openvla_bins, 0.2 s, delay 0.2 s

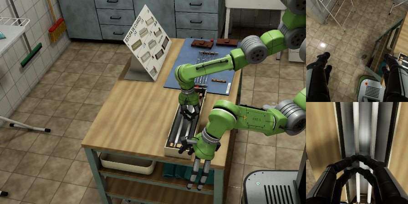R 183 67 1720, 16 76 63, -95 -5 31, 0, tips 18 -7 147, 18 7 147, -18 7 147, -18 -7 147. L 126 224 1214, -35 73 58, -13 -65 75, 126, tips 18 74 147, 18 -74 147, -18 -74 147, -18 74 147. Base. Camera 1246, -10 -75 -65

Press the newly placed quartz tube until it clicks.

130 133 132 128 128 128 0 128 121 132 128 137 134 128 137 134 128 118 134 128 128 128 128 128 128 255 128 128 128 128 128 128 128 128 128 128 128 128 128 128 128
